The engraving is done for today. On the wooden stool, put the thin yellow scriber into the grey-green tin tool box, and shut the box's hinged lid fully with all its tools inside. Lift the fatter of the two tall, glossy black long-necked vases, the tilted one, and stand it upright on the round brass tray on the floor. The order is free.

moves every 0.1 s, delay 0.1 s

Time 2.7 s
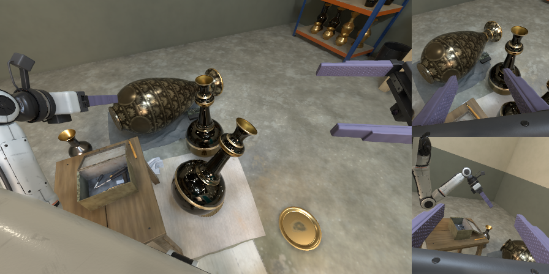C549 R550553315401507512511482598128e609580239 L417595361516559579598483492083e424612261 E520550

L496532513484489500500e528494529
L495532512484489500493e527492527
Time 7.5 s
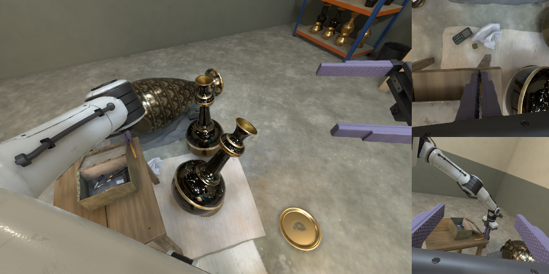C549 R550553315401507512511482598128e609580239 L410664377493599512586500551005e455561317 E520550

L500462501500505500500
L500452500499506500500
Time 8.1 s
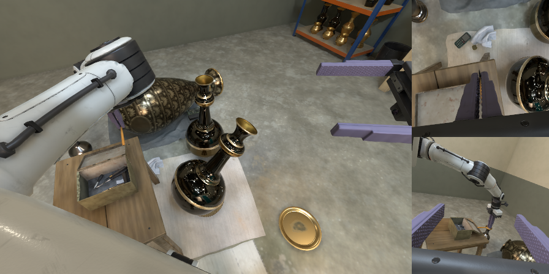C549 R550553315401507512511482598128e609580239 L410637376495599513593500537005e463543318 E520550

L504491475500517500500
L505499473500518499500
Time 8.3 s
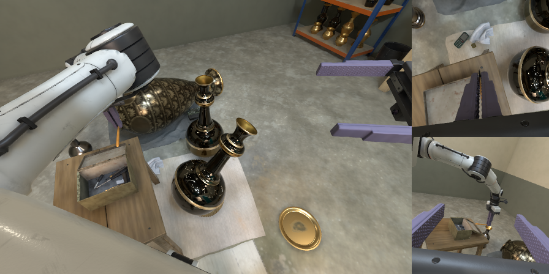C549 R550553315401507512511482598128e609580239 L411634371496599514597500525005e466538318 E520550

L505502472499518500500
L505502472499518500500
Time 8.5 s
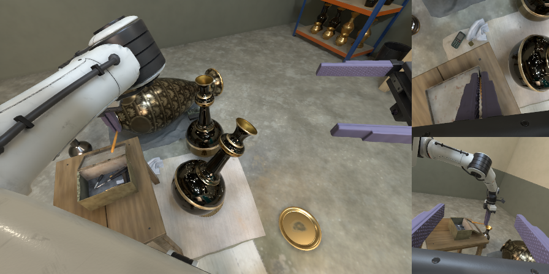C549 R550553315401507512511482598128e609580239 L412634365499599514599500512005e469536316 E520550

L505501472499518500500
L505502472499518500500e505491497
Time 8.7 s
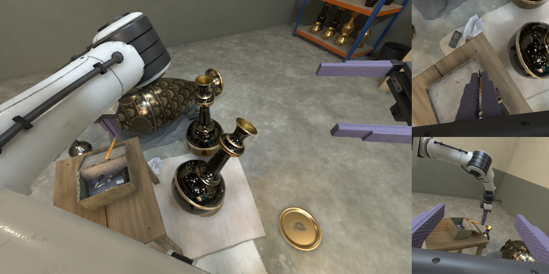C549 R550553315401507512511482598128e609580239 L414634359500599514600500498005e471534315 E520550

L505502472500518500500e505492497
L505502472500518500500
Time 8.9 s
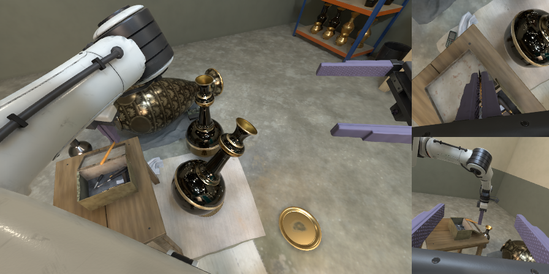C549 R550553315401507512511482598128e609580239 L415634354501599514599500488005e473532315 E520550

L505501472499518500500e503494498
L505502471499518500500e500493499
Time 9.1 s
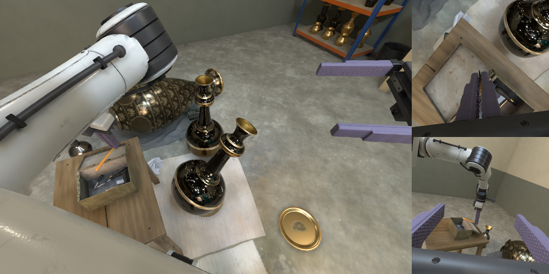C549 R550553315401507512511482598128e609580239 L416635346504599514596501471005e475532314 E520550

L505502471499518500500e502495498
L505502472499518500500e503500498
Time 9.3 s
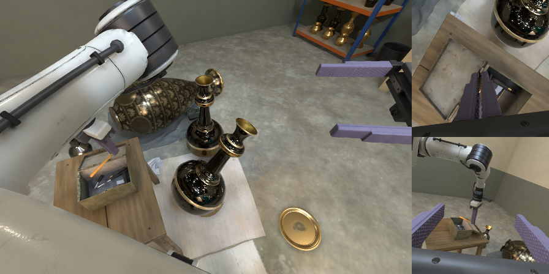C549 R550553315401507512511482598128e609580239 L417635342505599513592500461005e475530313 E520550

L504501474500517500500
L503501477500515500500
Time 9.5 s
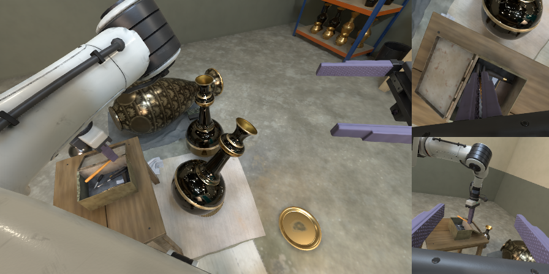C549 R550553315401507512511482598128e609580239 L418635334507599512584500446005e476529313 E520550

L503501484499510499500
hold
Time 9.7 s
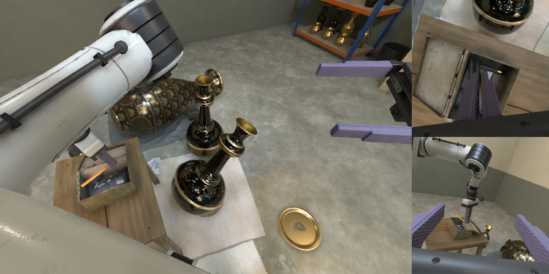C549 R550553315401507512511482598128e609580239 L419636329508599511578501438005e477530312 E520550

hold
hold
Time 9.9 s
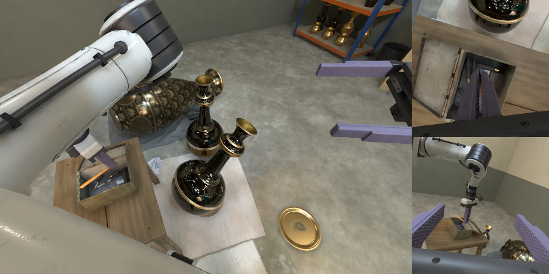C549 R550553315401507512511482598128e609580239 L419636329509599511577499436005e477530312 E520550

L499511500
L500522499
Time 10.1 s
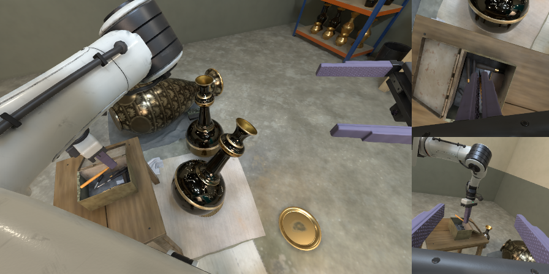C549 R550553315401507512511482598128e609580239 L419636329509599511577499437005e477530312 E520550

L501529499
L501531500
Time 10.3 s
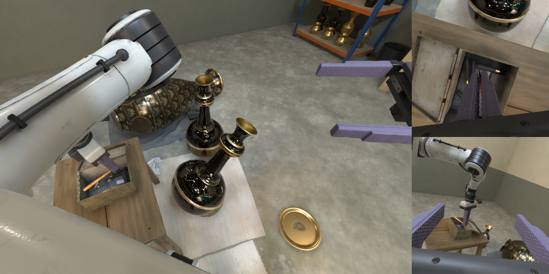C549 R550553315401507512511482598128e609580239 L419642328510599510577499437005e476533313 E520550

L500528500
L500521499
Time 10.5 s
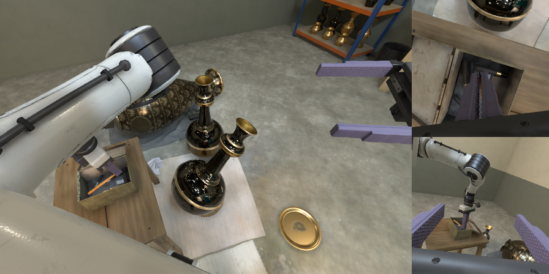C549 R550553315401507512511482598128e609580239 L420647328510599510577499437005e475538314 E520550

L500516499
L500512500501500501514
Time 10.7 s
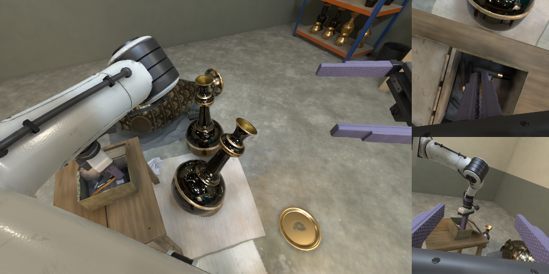C549 R550553315401507512511482598128e609580239 L420653328509599510577499437005e474542314 E520550

L500507500
L500502500500500500500
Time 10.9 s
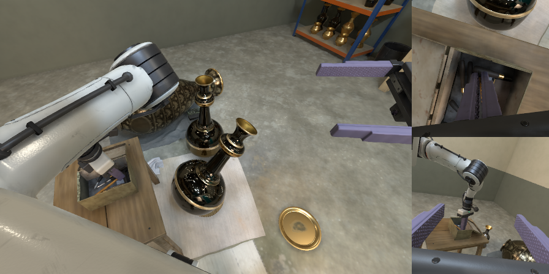C549 R550553315401507512511482598128e609580239 L420656328509599511577500437005e474544314 E520550

hold
hold
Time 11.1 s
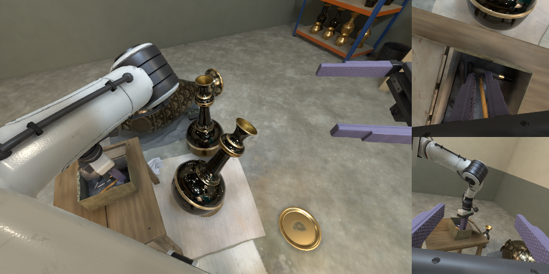C549 R550553315401507512511482598128e609580239 L419656328509599511577500437019e474544314 E520550

hold
L500497500
L501485500500500499500
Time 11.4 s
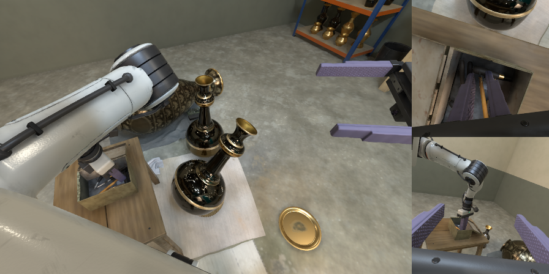C549 R550553315401507512511482598128e609580239 L419656328509599511577500437019e473544314 E520550

L501471500500499498500
L500458500500497498500
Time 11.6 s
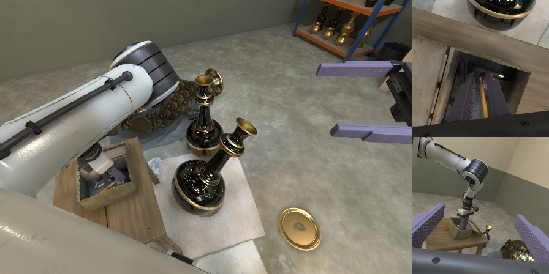C549 R550553315401507512511482598128e609580239 L420653328509599511577500437019e474542314 E520550

L497452500500496496507e498464500
L491459502500493493500e482468506
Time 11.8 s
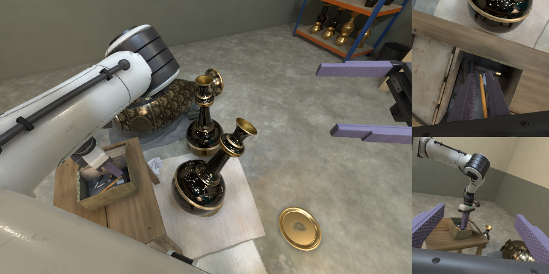C549 R550553315401507512511482598128e609580239 L420644328511599511579499438019e475536314 E520550

L484472504501489489515
L480484505501487487500
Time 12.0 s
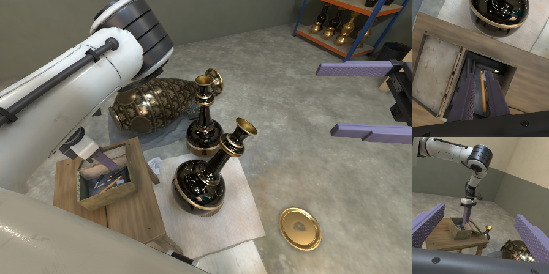C549 R550553315401507512511482598128e609580239 L418634329515598512581495442019e472529315 E520550

L478493506501487487522
L477498507501487487500
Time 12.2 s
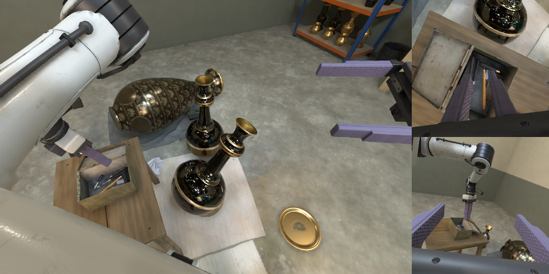C549 R550553315401507512511482598128e609580239 L415631329521597515585490448029e462526318 E520550

L477499506501487487507
L477499506502487487500
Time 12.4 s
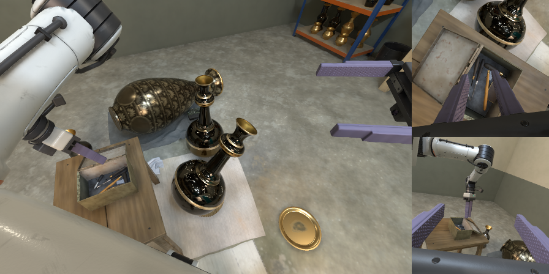C549 R550553315401507512511482598128e609580239 L409630331531593519589479459041e451526320 E520550

L477499507502486487507
L476499507501486487500
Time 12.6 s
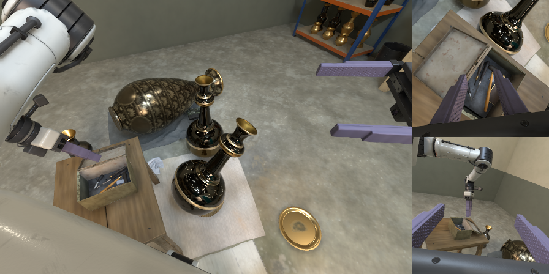C549 R550553315401507512511482598128e609580239 L403630332538590523590470468048e440527321 E520550

L476499507501487487507
L476499507502487488500
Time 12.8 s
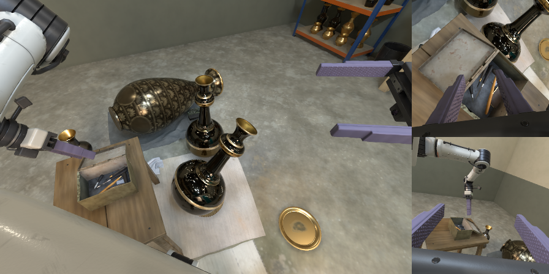C549 R550553315401507512511482598128e609580239 L398629334544585528589461477055e430529321 E520550

L476500507502486488509
L477502507502486487500
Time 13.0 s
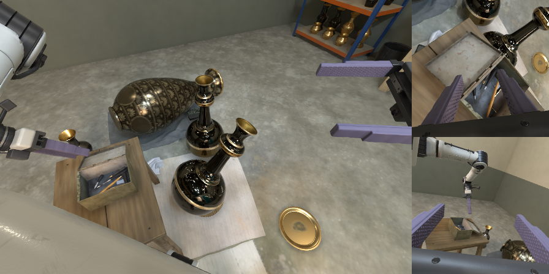C549 R550553315401507512511482598128e609580239 L393629335549580534587453485062e420531319 E520550

L478506507502487487503
L481514506502487488500
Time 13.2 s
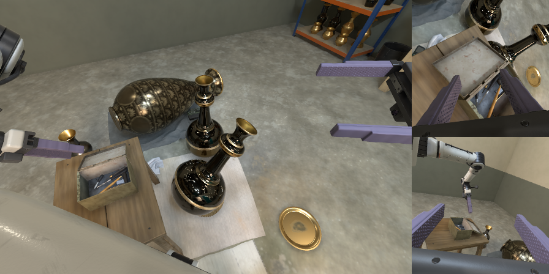C549 R550553315401507512511482598128e609580239 L388630337553575540583444494071e411533316 E520550

L484522505501487488500
L489529504501489490500
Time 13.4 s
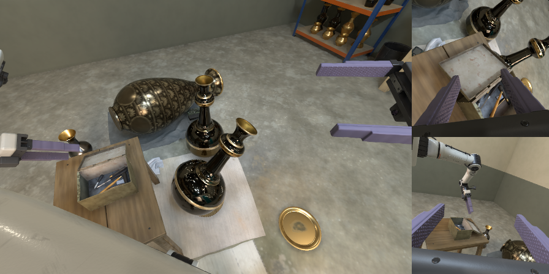C549 R550553315401507512511482598128e609580239 L384632338556569547577437501074e403538312 E520550

L494534503501491493500e482533485
L496533502501492495500e500544492
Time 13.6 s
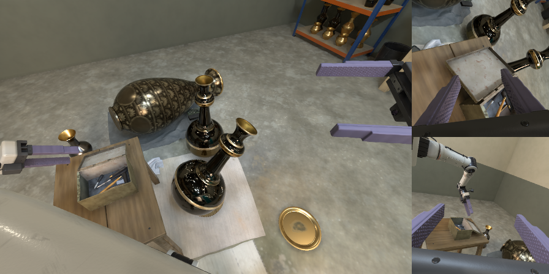C549 R550553315401507512511482598128e609580239 L381639339558563552571430506074e397544308 E520550

L498529501501493496500e513550496
L501521500500496497500e515540497
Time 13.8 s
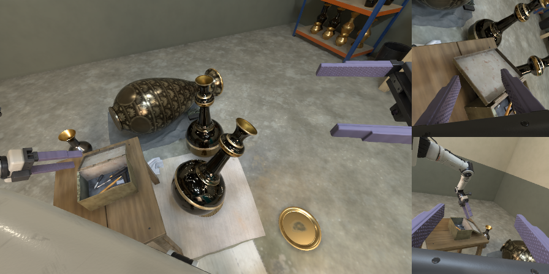C549 R550553315401507512511482598128e609580239 L380646339557560556567427510074e396554306 E520550

L501510500
hold
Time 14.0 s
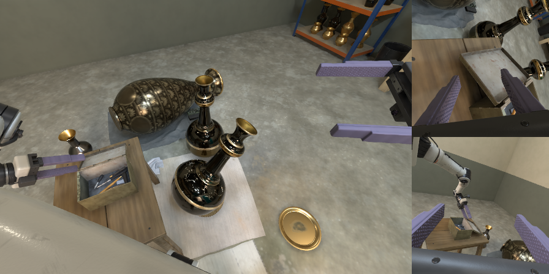C549 R550553315401507512511482598128e609580239 L380651339557558558565425512074e399563305 E520550

L500500500
hold
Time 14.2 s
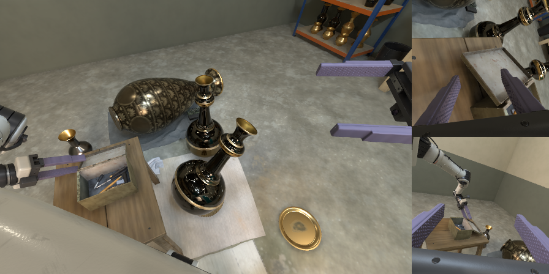C549 R550553315401507512511482598128e609580239 L380651339557558558565425512074e399564305 E520550

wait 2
L501500500
hold
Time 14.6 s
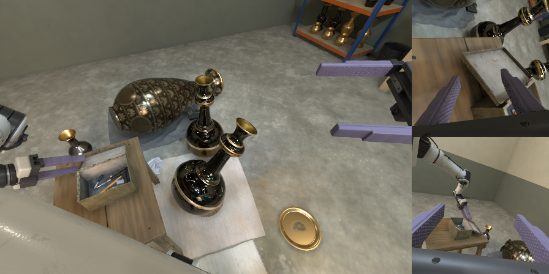C549 R550553315401507512511482598128e609580239 L380651339557559558565425512074e399564305 E520550

hold
hold
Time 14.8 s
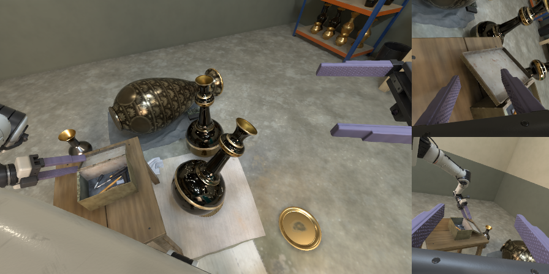C549 R550553315401507512511482598128e609580239 L380651339557559558565425512074e399564305 E520550

L510501504e509504505
L519502509e520504510
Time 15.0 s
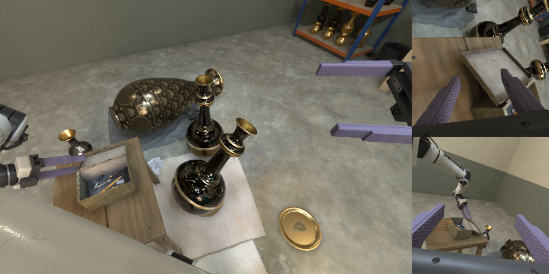C549 R550553315401507512511482598128e609580239 L381651339557559558565425512074e399564305 E520550

L519500511503502502500e518501510
L513495510506505505500e514497509
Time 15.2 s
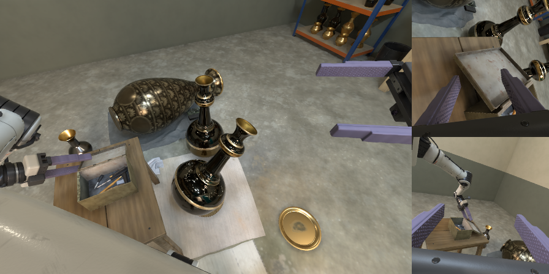C549 R550553315401507512511482598128e609580239 L385652342557559558565425512074e404565307 E520550

L506491508508508508500
L501487507509510509500
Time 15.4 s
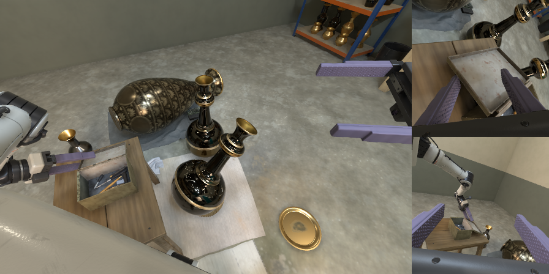C549 R550553315401507512511482598128e609580239 L388650344557558558569428505074e407564309 E520550

L498486505510511510500
L498486504511511510496
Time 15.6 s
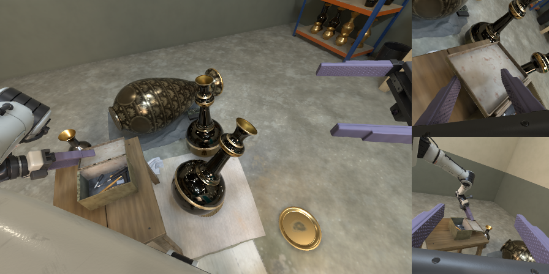C549 R550553315401507512511482598128e609580239 L387647345557559558575434494074e408563310 E520550

L498486502511511510500
L498486500510510510493
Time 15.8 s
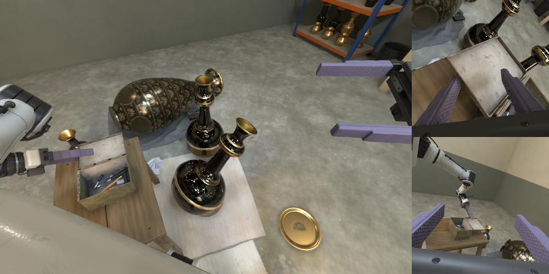C549 R550553315401507512511482598128e609580239 L387645346557559558578439485074e409562311 E520550

L499486498510510510500
L499486497511511510500
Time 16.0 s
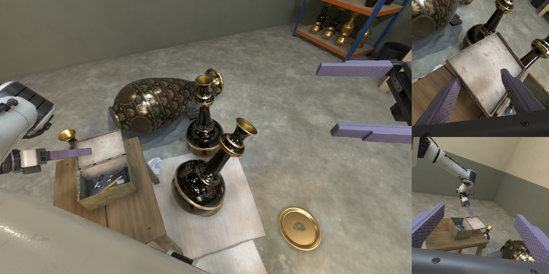C549 R550553315401507512511482598128e609580239 L386641345556559558582449472069e410560312 E520550

L500486496511511509496
L500486495510511509491
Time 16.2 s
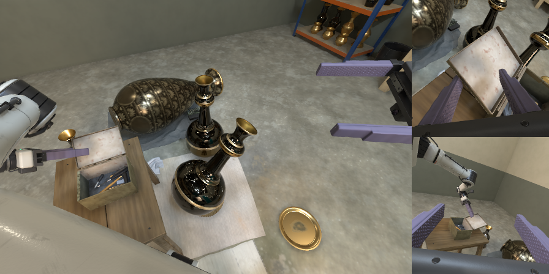C549 R550553315401507512511482598128e609580239 L386638345556559558583459462064e411560313 E520550

L501486493510511510500
L501486492511511510495e501491503
